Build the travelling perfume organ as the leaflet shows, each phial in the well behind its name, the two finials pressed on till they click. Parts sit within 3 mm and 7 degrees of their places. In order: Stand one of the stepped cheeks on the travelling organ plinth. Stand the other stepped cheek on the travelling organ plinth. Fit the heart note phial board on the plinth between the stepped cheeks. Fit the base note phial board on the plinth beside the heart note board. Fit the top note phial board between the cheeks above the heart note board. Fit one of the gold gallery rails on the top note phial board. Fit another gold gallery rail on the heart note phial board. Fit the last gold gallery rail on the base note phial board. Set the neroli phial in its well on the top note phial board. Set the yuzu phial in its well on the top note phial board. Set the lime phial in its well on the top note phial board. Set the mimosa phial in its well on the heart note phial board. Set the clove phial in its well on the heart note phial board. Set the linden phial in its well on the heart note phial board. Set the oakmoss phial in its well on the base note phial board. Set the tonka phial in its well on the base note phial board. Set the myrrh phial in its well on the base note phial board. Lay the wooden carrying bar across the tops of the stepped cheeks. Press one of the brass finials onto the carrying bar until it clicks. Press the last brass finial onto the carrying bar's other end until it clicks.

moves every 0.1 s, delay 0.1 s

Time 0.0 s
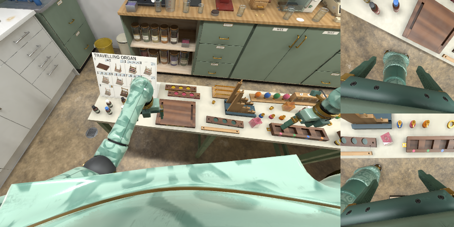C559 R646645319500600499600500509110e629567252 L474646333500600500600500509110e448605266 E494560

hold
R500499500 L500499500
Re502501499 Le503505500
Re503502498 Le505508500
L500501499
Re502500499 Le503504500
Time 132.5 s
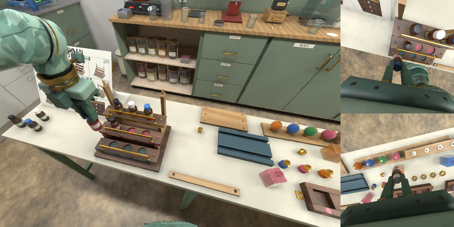C549 R658584315500600499597500475019e636541248 L442577316499600501597501476020e378532281 E500550

L552496501
L551504504
L549509506
L543513506
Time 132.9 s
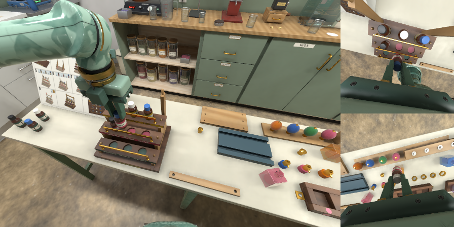C549 R658584315500600499597500475019e636541247 L464577317499600500597501476020e393527295 E500550

L534514505e530511518
L521512503500500499500
L510509502
L504505500
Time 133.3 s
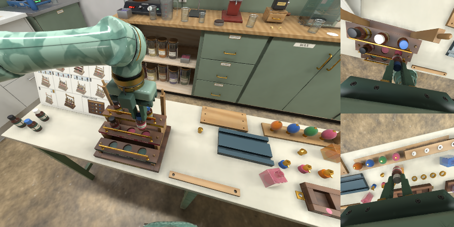C549 R658584315500600499597500475019e636540247 L477582319499600500597501476020e406529303 E500550

L501502500
hold
L500500500
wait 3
L499504499
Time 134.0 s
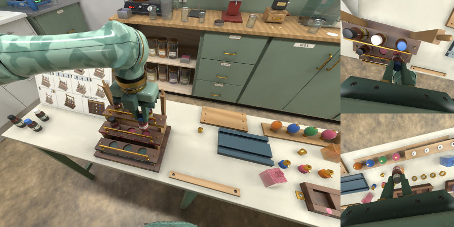C549 R658583315500600499597500475019e636540247 L477583319500600500597500476020e407531303 E500550

L499509499
L499515499
L500517500
L500514500
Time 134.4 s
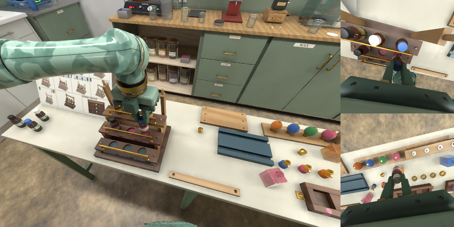C549 R658583315500600499597500475019e636540247 L477587319500600500597500476020e407533303 E500550

L500509499
L499505499
L499504500
L500504500
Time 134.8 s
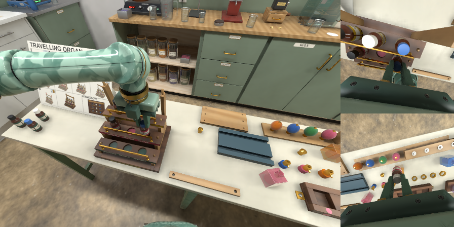C549 R658583315500600499597500475019e636540247 L477592319500600500597500476020e406537303 E500550

L500505500
L500505499
L500505499
hold
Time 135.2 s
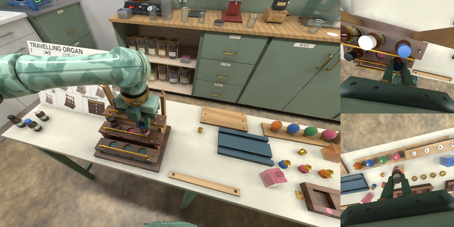C549 R658583315500600499597500475019e636540247 L477594319500600500597500476020e407538303 E500550

hold
hold
hold
R493496500 L500501500501500500510
R484493499 L500501500501500500509
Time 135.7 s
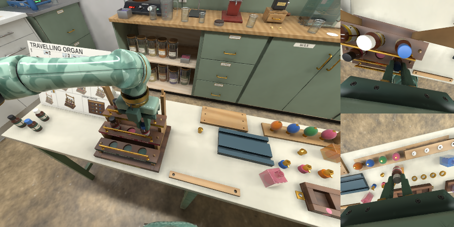C549 R658583315500600499597500475019e636540247 L477595319500600500597500476020e407539304 E500550

R470493499
R456495499 L499499499
R448497499
R446498499 L500498500
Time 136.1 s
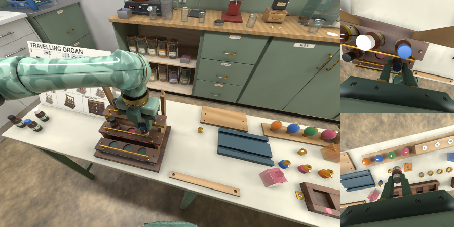C549 R643581315501600500597499475019e636539245 L477595319500600501597501476029e407539303 E500550

R445498501 L500492500
R445498502e498501511 L498485499
R445501500e497501513 L491483498
R447503498 L481485496500500500513e482494491
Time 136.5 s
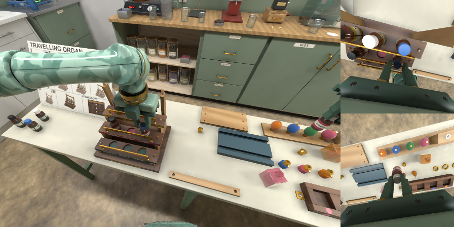C549 R620581316500600499597500475019e636540246 L476591319500600501597501476029e406537303 E500550

R452505497 L466491493
R460505498 L453496493499500500500
R472503499 L447500495
R484502499 L446503498
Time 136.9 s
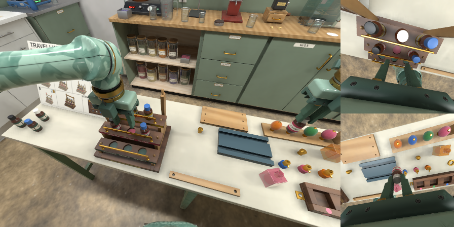C549 R601583315500600499597500475019e635541252 L461588317500600501597500476042e394535296 E500550

R492501499 L447507502
L447510505
R499500500 L448511509
L448512510
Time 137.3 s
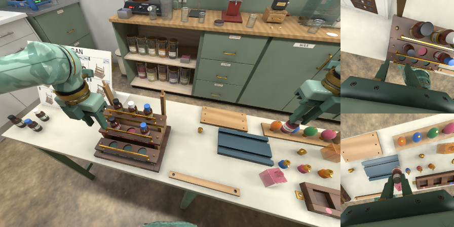C549 R598584315500600499597500475019e634542254 L438591319500600500597500476042e378538281 E500550

L449513511
L449512512
L449511513
L449511512
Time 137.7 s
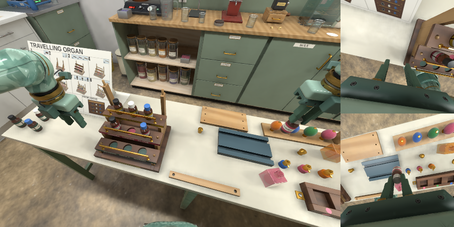C549 R598584315500600499597500475019e634542254 L415597324500600500597500476042e370541269 E500550

L449510512
L448508512
L448505512
L449503512
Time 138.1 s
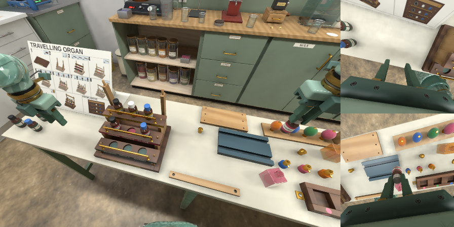C549 R598584315500600499597500475019e634542254 L393601330500600500597500476042e367542263 E500550

L455503510
L463504508
L476505506
L488505503
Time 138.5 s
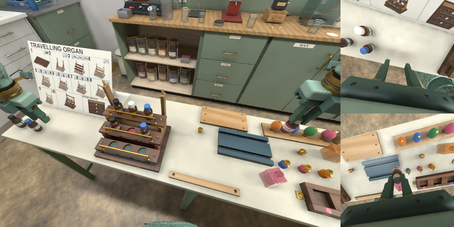C549 R598584315500600499597500475019e634542254 L375603334500600500597500476042e366543262 E500550

L496504501
L499502501
hold
hold
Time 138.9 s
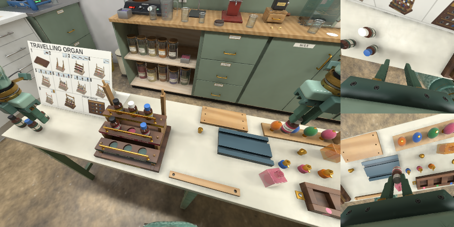C549 R598584315500600499597500475019e634542254 L373604334500600500597500476042e367544262 E500550

hold
B501503500
B504513500
B507528500
B510541500
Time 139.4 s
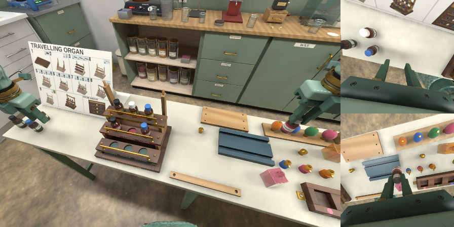C549 R598584315499600499597501475019e633542255 L372604335499600500597501476042e365544263 E500550

B513550500
B515556500
B515557500
B514554500
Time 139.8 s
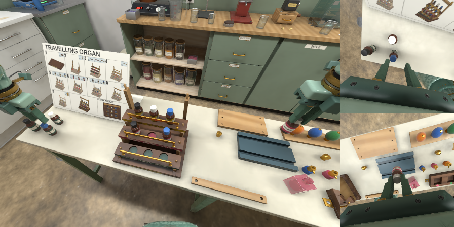C549 R598584315500600499597500475019e634542254 L373604335500600500597500476042e366544262 E500550

B513547500
B510536500
B506523500
hold
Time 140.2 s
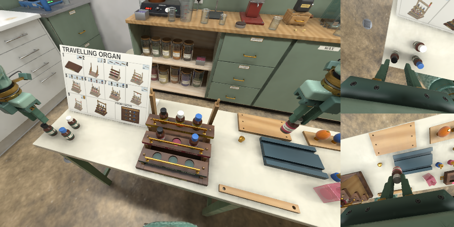C549 R598583315500600499597500475019e635542254 L373605335500600500597500476042e367544262 E500550

hold
hold
hold
hold
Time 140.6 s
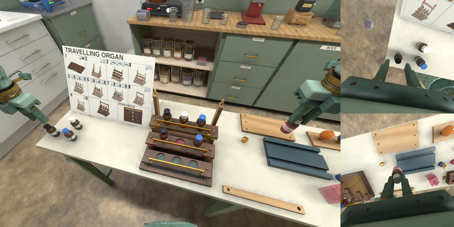C549 R598584315499600499597500475019e633542254 L373604335500600500597500476042e366544262 E500550

hold
hold
hold
hold
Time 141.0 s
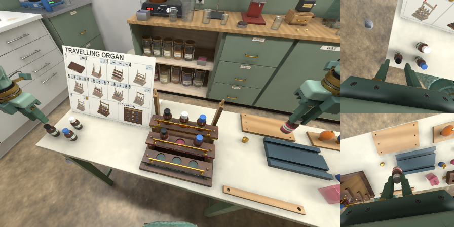C549 R598584315500600499597500475019e634542254 L373604335500600500597500476042e366544262 E500550

R494494498
R485490496
R470489494
R456489491
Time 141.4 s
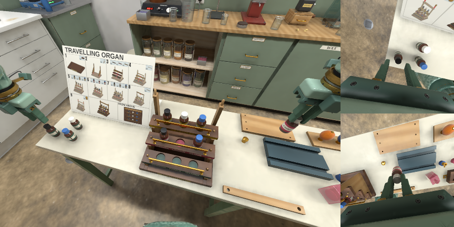C549 R595582314500600499597500475019e633542256 L373604335500600500597500476042e366544262 E500550

R449489489500499500500
R447488488
R447487487
R447487487
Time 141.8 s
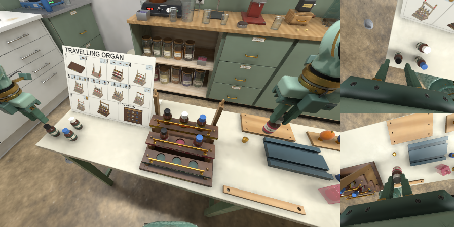C549 R574577311500600500597500476019e629541267 L373604335500600500597500476042e367544262 E500550

R446488488
R445489491e466489541
R445492495
R444494498e458484537
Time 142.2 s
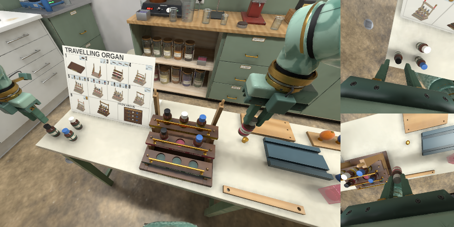C549 R551572306500600500597499476019e617535284 L373604335500600500597500476042e367544262 E500550

R444496501500499501500
R444499503
R445505504
R449511505e452509522
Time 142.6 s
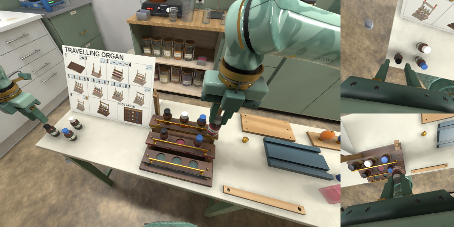C549 R527570307501600499597499477019e597529299 L373604334500600500597500476042e367544262 E500550

R460520504
R472526503
R485522501501500501500
R494514500
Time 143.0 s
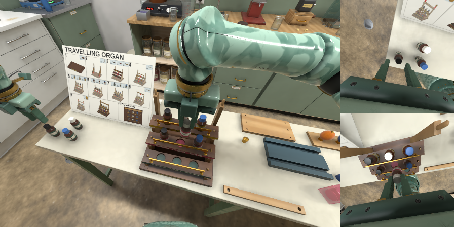C549 R510578308501600499597499477019e581534306 L373604335500600500597500476042e367544262 E500550

R499508500
hold
R500501500
hold
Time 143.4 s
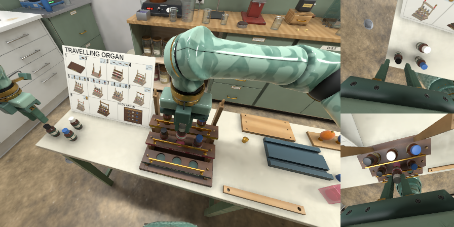C549 R509583309500600500597500477019e580538307 L373604335500600500597500476042e367544262 E500550

hold
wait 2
R500504502499500500500
R501509504498500500500
R501515503498500500500
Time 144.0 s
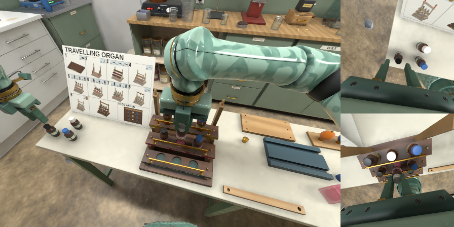C549 R508584309500600500597500477019e580538307 L373604335500600500597500476042e367544262 E500550

R500519501e500519499
R500516500
R500510499
R500506499
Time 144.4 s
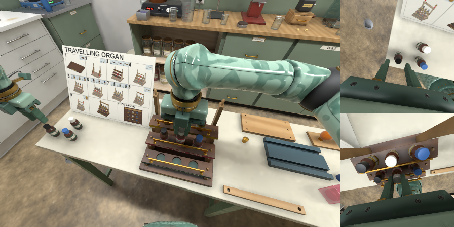C549 R509590310500600498597499477019e580545306 L373604334500600500597500476042e367544262 E500550

R500504500
R500504500
R500505499
R500505499
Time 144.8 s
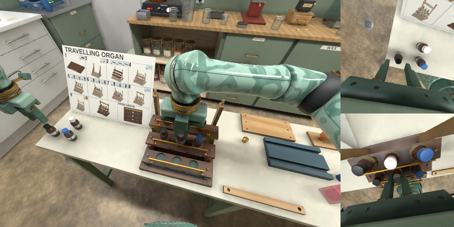C549 R509593310500600498597499477019e580547306 L373604334500600500597500476042e367544262 E500550

R500505499
hold
hold
R501501500500500500510 L501506498
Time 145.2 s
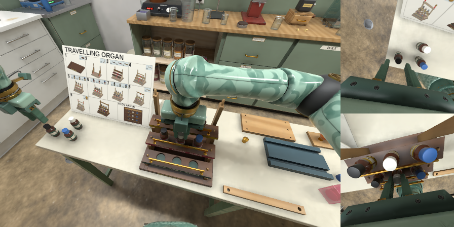C549 R508595310500600498597499477019e580548306 L373604334500600500597500476042e367544262 E500550

R500501500500500500509 L502513497
L502519497
L502521497
L501518498
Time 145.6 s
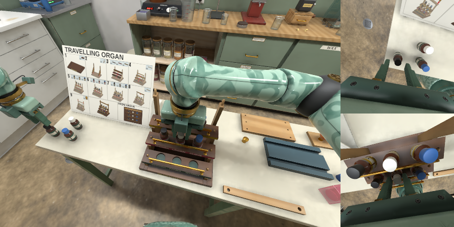C549 R508595310500600498597499477028e580548306 L373609334500600500597500476042e367545262 E500550

R501498499 L500513499501499500460
R501491499 L500506500
R502482500500499500505 L500501499500500500500
R509473501501495500500e508483499
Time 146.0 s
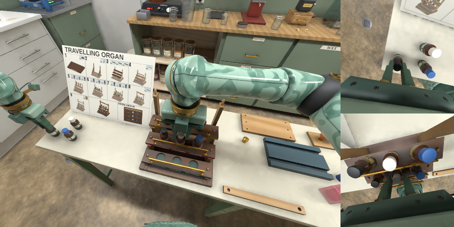C549 R509595310500600498597499477028e580547306 L374615333500600501597500477021e367547262 E500550

R519467502503491500500e517480496
R530465503505487500500e526479492
R536467504506484499500e531482489
R540474503506482499500
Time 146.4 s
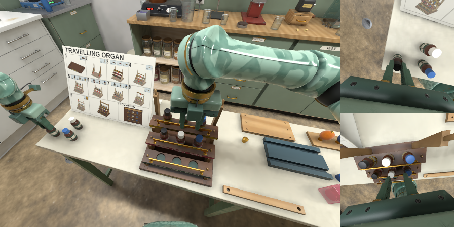C549 R516581311500600502599501489033e587539304 L374615333500600501597500477020e367547262 E500550

R542483502505482500500
R545495500505482501500 L502493498
R548504498506482501500e544523467 L505487495
R549513497506482501500e544531460 L515485485
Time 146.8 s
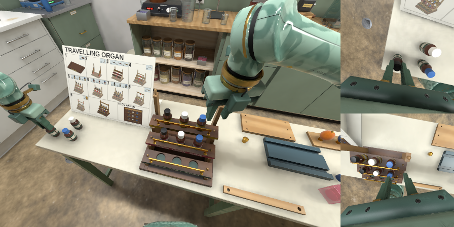C549 R534573312497599511599501516033e604538295 L374614333500600501597500477020e367546262 E500550

R549520496506483501500e542533452 L525486473
R548524492505483501500e540532444 L533487465
R546526488505483502500 L537488462
R543527483505483503500 L541490463
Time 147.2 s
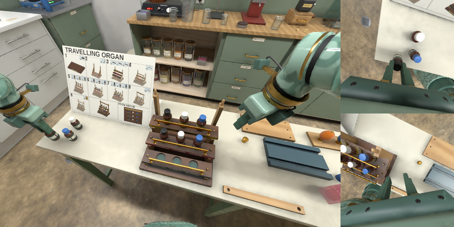C549 R555581310490598517591502541033e623552275 L383609323499600501597501477020e363543254 E500550

R540526479504483503500 L543491467
R534523477504483502500 L543492474
R527520476504484503500 L543494480
R524520474503483504500e502411453 L545494484
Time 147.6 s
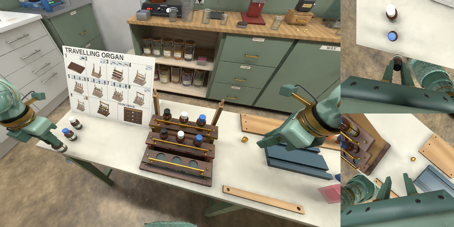C549 R572592301481596520578502563033e636546243 L401605310499600501597501477020e362541249 E500550

R525521469504482504500e490428462 L550494487
R527522465504483505500e488450463 L554494491
R526522462504483506500e488468468 L555493494
R524522461504483506500e491483472 L556493496
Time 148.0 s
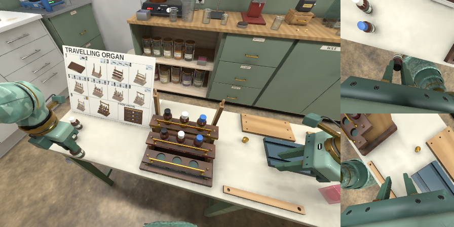C549 R583601288471594519559502581033e634515225 L422602304499600501597501477020e365544259 E500550

R523523461504482505500e494495475 L556494498
R521523463503482504500e497504479 L556493498
R518522468502484504500 L555493498
R512517476502488503500 L555491499
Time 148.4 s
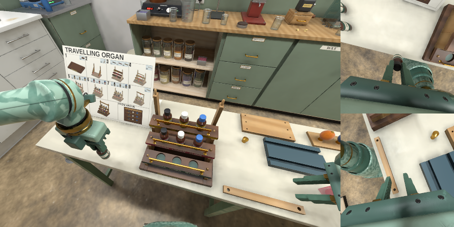C549 R593611271459590516537501593033e631511214 L446600302499600501597501477020e377546280 E500550

R505512485501493501500 L554490499
R502508492500496500500 L554489499
L554488500
R501501499 L551488500
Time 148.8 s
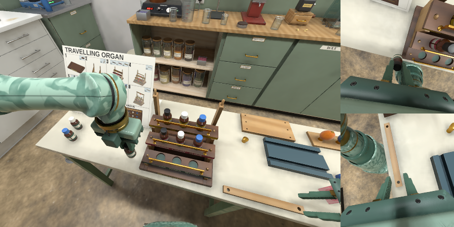C549 R596617264454588512525500597033e632514211 L470596301499600501597501477020e398542299 E500550

L545491500
L534495500
L520500500
L509503501
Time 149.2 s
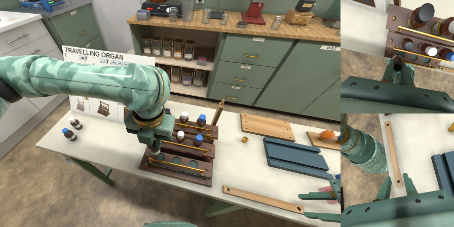C549 R596617264455588512525500597033e631514211 L489592301499600500597501477020e417537307 E500550

L504502501
hold
hold
hold
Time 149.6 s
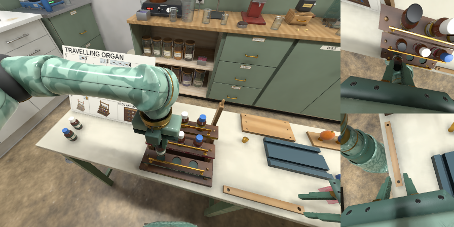C549 R596617264455588512525500597033e632514211 L492593301500600501597500477020e420538308 E500550

L499500499
hold
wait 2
L499508499500500501500e501509500
L498516497501500501500
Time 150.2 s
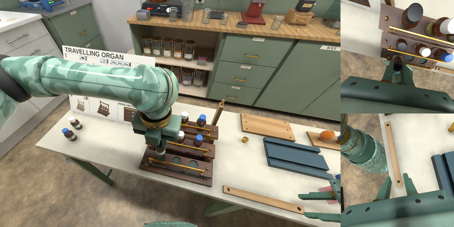C549 R596617264455588512525500597033e632514211 L491593301500600501597500477020e420538308 E500550

L498518498501500501500
L499515499
L500510499
L500506499
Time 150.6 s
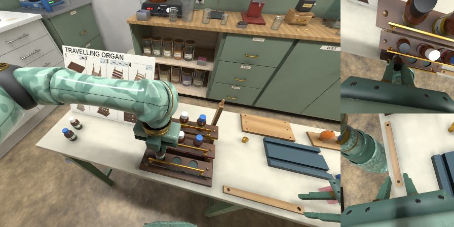C549 R596617264455588512525500597033e632514211 L491600301498600501597502477020e420544308 E500550

L500504500
L500505500
L500505500
L500505500
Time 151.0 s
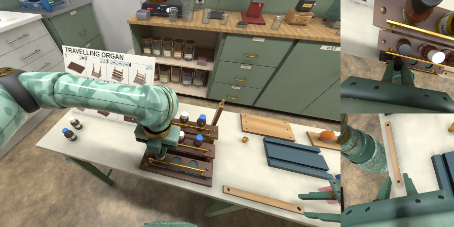C549 R596617264455588512525500597033e632514211 L491603301498600501597502477020e420546308 E500550

hold
hold
hold
L500500499500500500510
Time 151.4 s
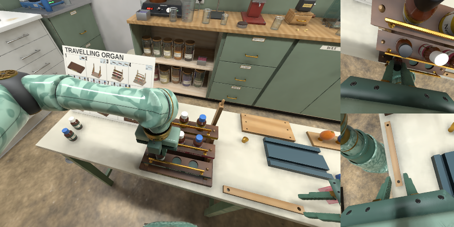C549 R596617264455588512525500597033e632514211 L491604301498600501597502477020e420547307 E500550

L499500499500500500509
hold
hold
L500495500
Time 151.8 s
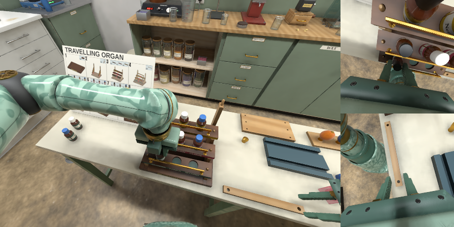C549 R596617264455588512525500597033e632514211 L491605301498600501597502477029e420547307 E500550

L501488500
L496484501
L488484504e487492497
L476487509500500500514
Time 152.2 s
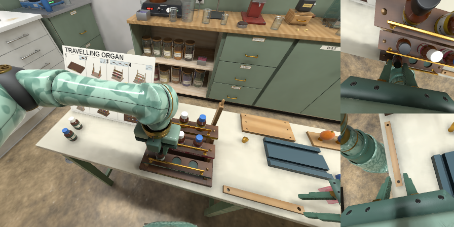C549 R596617264454588512525500597033e631514211 L490600301498600501597502477029e419543308 E500550

L463492514
L454496517
L451499518
L451500519e457507474
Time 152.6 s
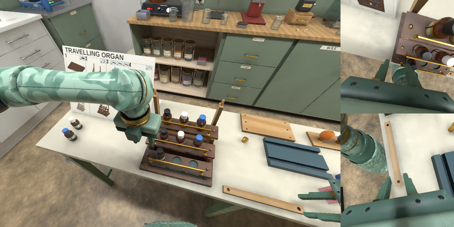C549 R596617264454588512525500597033e632514211 L479597306499600501597502477043e404542302 E500550

L451501521500500500500
L451503522
L452504522500500500500
L453504521
